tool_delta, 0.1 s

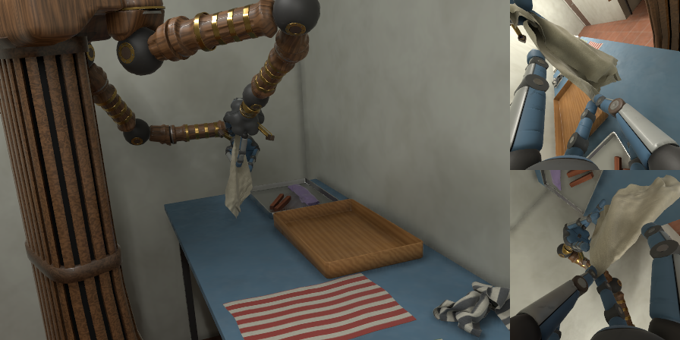R -91 349 1807, -28 54 80, -96 -15 -23, 0, tips 0 -6 182, 116 0 177, -1 12 184, -116 0 177. L -74 510 1915, 12 41 -91, -99 2 -12, 0, tips 0 10 182, 123 0 175, 0 -7 182, -116 0 177. Base. Camera 725, -2 26 97, 100 8 0

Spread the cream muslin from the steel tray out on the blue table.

R502500502499498499500t500523487i500500500m501466479r500500500 L498502493501499501501t500475485i507500495m500531481r500500500 B500500500
